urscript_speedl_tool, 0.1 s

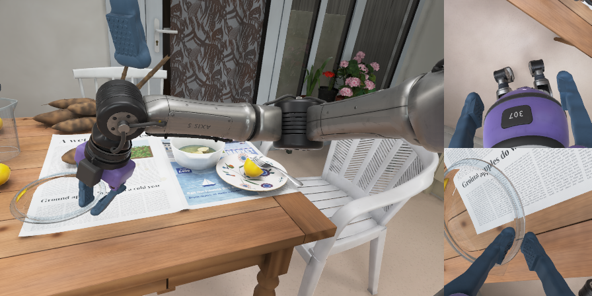R -209 339 422, -35 93 13, 87 38 -32, 11. L -92 37 185, 0 100 0, 41 0 91, 100. Camera 414, 4 44 90, 100 -9 0

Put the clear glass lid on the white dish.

speedl(in_tool([0.068, -0.010, -0.084, 0.00, 0.00, 0.00]), a=5) # right
rq_move(254) # right
speedl(in_tool([0.000, 0.000, 0.000, 0.00, 0.00, 0.00]), a=5) # left
rq_move(0) # left
